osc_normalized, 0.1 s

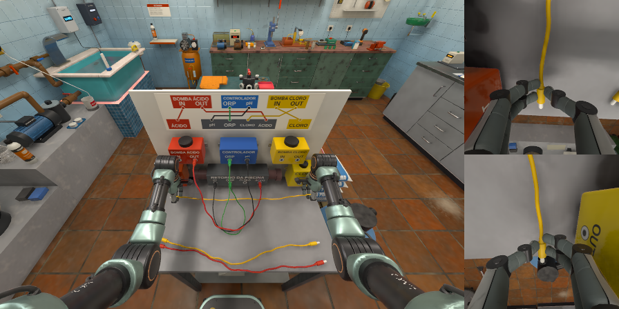R 555 -362 53, 1 -7 -100, 100 1 1, 5, tips 0 -11 144, 12 9 146, -12 12 147. L 542 259 54, 0 7 -100, -100 -1 0, 5, tips 0 11 143, 12 -10 146, -12 -12 146. Base. Head 0 46. Camera 136 0 762, 70 0 -72, 0 -100 0

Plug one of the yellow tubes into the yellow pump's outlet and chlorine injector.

[0.000, 0.000, 0.000, 0.000, 0.000, 0.000, 1.00, 0.000, 0.000, 0.000, 0.000, 0.000, 0.000, 0.000, 0.000, 0.000, 0.000, 0.000, 0.000, 0.000, 0.000, 0.000, 1.00, 0.000, 0.000, 0.000, 0.000, 0.000, 0.000, 0.000, 0.000, 0.000, 0.000, 0.000, 0.000, 0.000, 0.000]
